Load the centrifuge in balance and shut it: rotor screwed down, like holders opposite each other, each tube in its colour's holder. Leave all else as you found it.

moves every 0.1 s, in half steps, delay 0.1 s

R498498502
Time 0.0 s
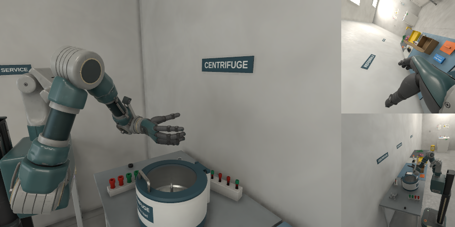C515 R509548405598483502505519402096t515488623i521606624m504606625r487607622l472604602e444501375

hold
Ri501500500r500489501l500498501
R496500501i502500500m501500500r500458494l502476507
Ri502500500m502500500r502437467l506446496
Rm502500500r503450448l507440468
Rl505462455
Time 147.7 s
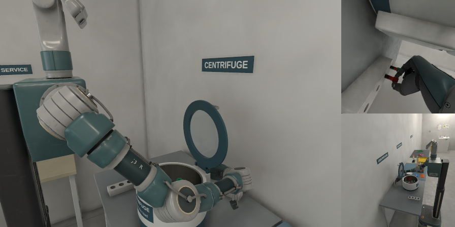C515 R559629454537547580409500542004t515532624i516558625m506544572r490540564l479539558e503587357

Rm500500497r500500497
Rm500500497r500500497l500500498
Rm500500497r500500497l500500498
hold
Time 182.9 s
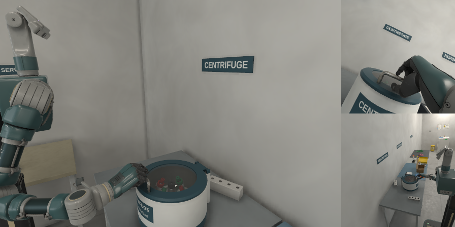C515 R475597405555553565549417526017t516525624i516571625m506544567r490541560l478540554e360601381

R481482481t499498500m500500506r500500504l500500503
R475478474m500500502r500500502l500500502
R473466469t500493500i500505500m500500502r500500502
R471452468t500487500i500511500
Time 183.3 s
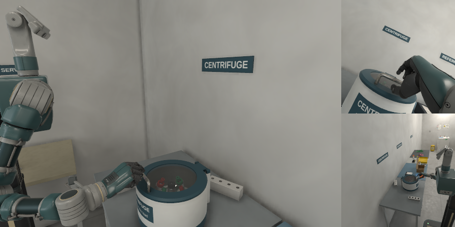C515 R471592399555553565549417526021t515522624i515572625m506543573r490541564l478540558e356599379

R471434468t500483500i500516500r500499501l501500501
R471414468t500482500i500517500r500499501e484468456
R476408472t500482500i500517500e488466451
R483414481t500483499i500517499r500500501
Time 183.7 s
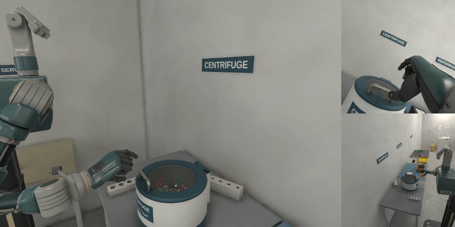C515 R465576392554554565550417527053t515501624i515594625m506543574r490540565l479540559e352593370

R490434492t500487499i500512499
R494454498
R497474501
R501488503
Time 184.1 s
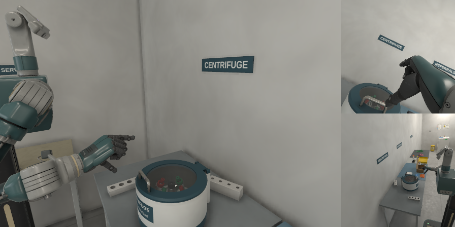C515 R463566390554554565550417527071t515488623i515604624m506543574r490540566l479540559e352590366

hold
hold
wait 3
R501502503
R503504503
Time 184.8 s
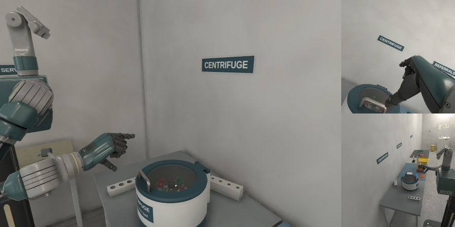C515 R463566390554553565550417526071t515488623i515604624m506543574r490540566l479540559e353590365

R503504503
hold
hold
hold
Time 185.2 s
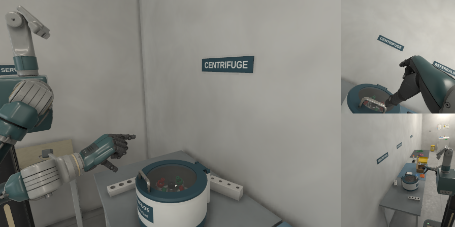C515 R464566390554553565550417526071t515488623i515604624m506543574r490540566l479540559e353590366

hold
hold
hold
hold
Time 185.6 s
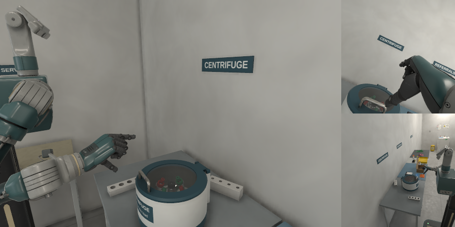C515 R464566390554553565550417526071t515488623i515604624m506543574r490540566l479540559e353590366

hold
hold
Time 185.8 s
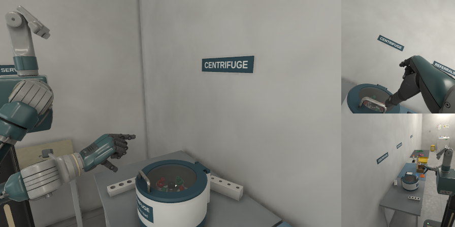C515 R464566390554553565550417526071t515488623i515604624m506543574r490540566l479540559e353590366

hold
hold
hold
hold
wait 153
done
